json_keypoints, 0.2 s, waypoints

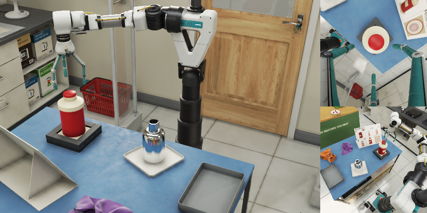R 496 -453 284, 0 0 -100, 21 -98 0, 134, tips 0 -74 199, 63 37 200, -63 37 200. Base. Camera 1949 531 1140, -81 -30 -50, -35 94 0
{"arm": {"points": [495.9, -453.5, 403.6, 479.5, -378.1, 283.7, 511.5, -528.6, 283.4], "thumb": [0.0, -73.5, 199.4], "index": [63.4, 36.6, 199.9], "middle": [-63.4, 36.6, 199.9]}, "base": [0.0, 0.0, 0.000]}

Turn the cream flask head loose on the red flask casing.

{"arm": {"points": [525.1, -437.5, 404.0, 549.7, -364.1, 284.1, 499.5, -510.1, 283.8], "thumb": [0.0, -73.8, 200.2], "index": [63.8, 36.8, 199.8], "middle": [-63.8, 36.7, 199.8]}}
